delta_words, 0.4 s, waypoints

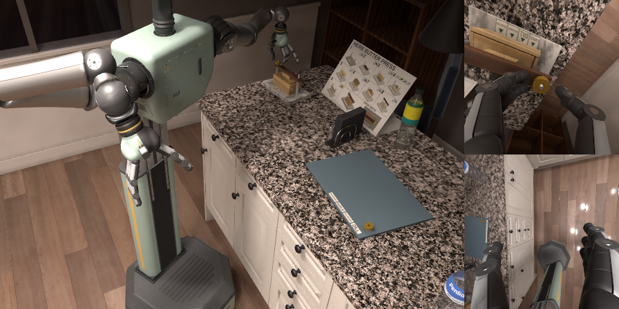R -164 735 794, 39 90 -19, -83 26 -49, 126, tips 0 -75 145, 23 74 147, 0 74 147, -23 74 147. L 248 1040 2043, 3 100 2, -76 1 65, 45, tips 0 32 145, 23 -30 147, 0 -31 147, -23 -102 129. Base. Camera 1187, 1 63 77, 100 -1 0

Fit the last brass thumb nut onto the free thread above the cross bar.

R near 1i500500500m500500500r500500500 L left 1 up 66 near 13 tipaway 12 ccw 2 tipright 9 close 1t500499500i500500500m500499500r500500500
